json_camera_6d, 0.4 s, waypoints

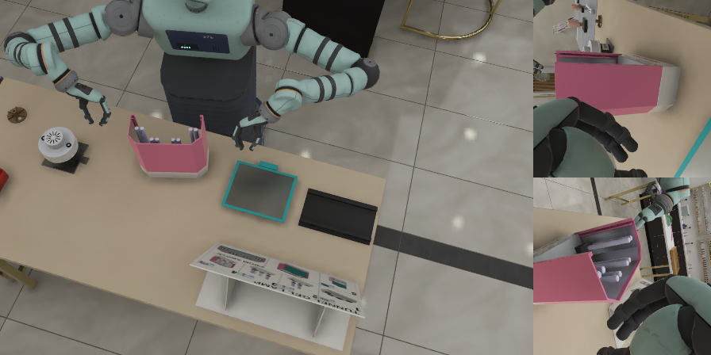R -460 -155 1345, -3 81 58, 100 5 -1, 17, tips 12 25 104, 20 54 105, 5 54 105. L -58 -91 1445, -13 88 45, 99 17 -4, 16, tips 13 -25 104, 20 -54 105, 5 -54 105. Base. Camera 1406, 2 -44 -90
{"right": {"position": [-0.460, -0.155, 1.345], "rotation": [0.036, -0.583, 0.811, 0.999, 0.049, -0.009], "gripper": 0.017, "thumb": [0.012, 0.025, 0.104], "index": [0.020, 0.054, 0.105], "middle": [0.005, 0.054, 0.105]}, "left": {"position": [-0.058, -0.091, 1.445], "rotation": [0.111, -0.437, 0.893, 0.985, 0.167, -0.041], "gripper": 0.016, "thumb": [0.013, -0.025, 0.104], "index": [0.020, -0.054, 0.105], "middle": [0.005, -0.054, 0.105]}, "base": [0.000, 0.000, 0.000]}

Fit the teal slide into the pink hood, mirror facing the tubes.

{"right": {"position": [-0.470, -0.151, 1.343], "rotation": [0.042, -0.591, 0.806, 0.998, 0.059, -0.008], "gripper": 0.017, "thumb": [0.013, 0.024, 0.104], "index": [0.020, 0.054, 0.105], "middle": [0.005, 0.053, 0.105]}, "left": {"position": [-0.045, -0.082, 1.455], "rotation": [0.125, -0.429, 0.895, 0.983, 0.178, -0.052], "gripper": 0.016, "thumb": [0.012, -0.025, 0.104], "index": [0.020, -0.054, 0.105], "middle": [0.005, -0.054, 0.105]}, "base": [0.000, 0.000, 0.000]}
